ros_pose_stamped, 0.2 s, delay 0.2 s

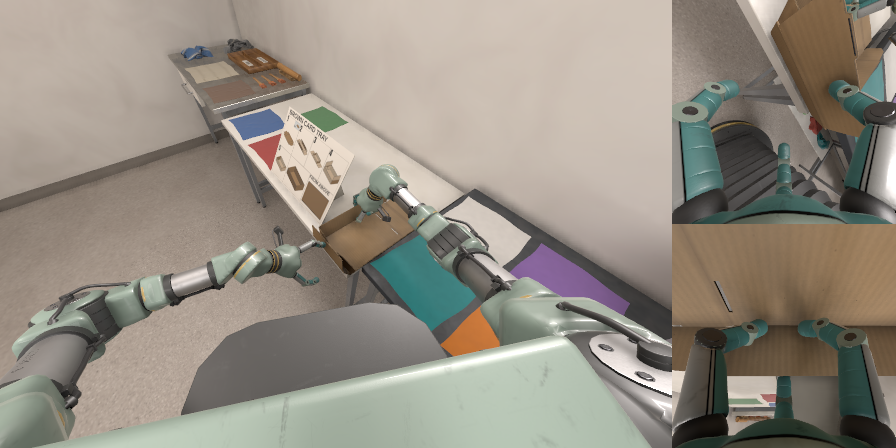R 649 -212 829, 28 14 -95, 4 99 16, 41, tips 0 -30 146, 24 13 145, -25 15 146. L 454 5 869, 32 -61 -73, 34 -64 69, 109, tips 0 63 147, 54 -31 147, -54 -31 147. Base. Head -10 52. Camera 101 -13 1501, 60 -11 -79, -17 -98 0
right_pose: {position: {x: 0.6493, y: -0.2125, z: 0.8287}, orientation: {x: 0.029, y: 0.987, z: 0.077, w: 0.138}}
right_gripper: {position: 0.0414}
right_thumb: {thumb_x: 0.0000, thumb_y: -0.0297, thumb_z: 0.1457}
right_index: {index_x: 0.0237, index_y: 0.0131, index_z: 0.1450}
right_middle: {middle_x: -0.0255, middle_y: 0.0145, middle_z: 0.1462}
left_pose: {position: {x: 0.4536, y: 0.0050, z: 0.8689}, orientation: {x: 0.901, y: 0.227, z: 0.089, w: 0.359}}
left_gripper: {position: 0.1094}
left_thumb: {thumb_x: 0.0000, thumb_y: 0.0627, thumb_z: 0.1466}
left_index: {index_x: 0.0545, index_y: -0.0311, index_z: 0.1469}
left_middle: {middle_x: -0.0543, middle_y: -0.0313, middle_z: 0.1468}
base: {forward: 0.0000, left: 0.0000, turn_left: 0.000}
head: {pan: -0.175, tilt: 0.908}

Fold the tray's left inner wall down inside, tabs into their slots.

right_pose: {position: {x: 0.6374, y: -0.2189, z: 0.8323}, orientation: {x: 0.030, y: 0.992, z: 0.060, w: 0.107}}
right_gripper: {position: 0.0512}
right_thumb: {thumb_x: 0.0000, thumb_y: -0.0328, thumb_z: 0.1465}
right_index: {index_x: 0.0292, index_y: 0.0169, index_z: 0.1468}
right_middle: {middle_x: -0.0290, middle_y: 0.0171, middle_z: 0.1468}
left_pose: {position: {x: 0.4452, y: -0.0002, z: 0.8701}, orientation: {x: 0.900, y: 0.220, z: 0.089, w: 0.365}}
left_gripper: {position: 0.1097}
left_thumb: {thumb_x: 0.0000, thumb_y: 0.0626, thumb_z: 0.1465}
left_index: {index_x: 0.0549, index_y: -0.0312, index_z: 0.1469}
left_middle: {middle_x: -0.0538, middle_y: -0.0308, middle_z: 0.1467}
base: {forward: -0.0001, left: -0.0001, turn_left: 0.000}
